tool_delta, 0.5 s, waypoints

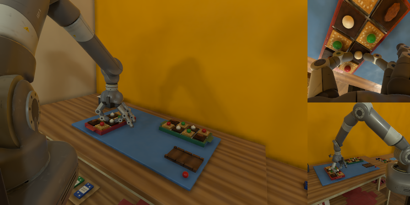R -188 391 802, 1 100 0, 100 -1 -9, 26, tips 0 -27 157, 30 111 167, 0 22 160, -30 111 168. Base. Camera 437, 3 32 95, 100 -9 0

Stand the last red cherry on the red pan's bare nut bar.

R486519477500500499503t500499500i500506496m500502500r500506496
